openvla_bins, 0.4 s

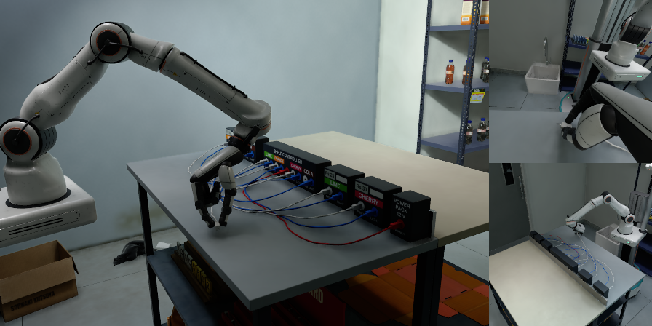R -72 145 1112, 12 99 -10, -99 11 -6, 0, tips 21 52 176, 23 82 178, 9 62 96, -14 57 85, -30 57 77. Base. Camera 492, -4 -96 -28

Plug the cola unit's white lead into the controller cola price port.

145 89 147 126 82 115 0 128 131 127 128 125 127 128 129 125 127 129 126 128 129 126 128 128 128
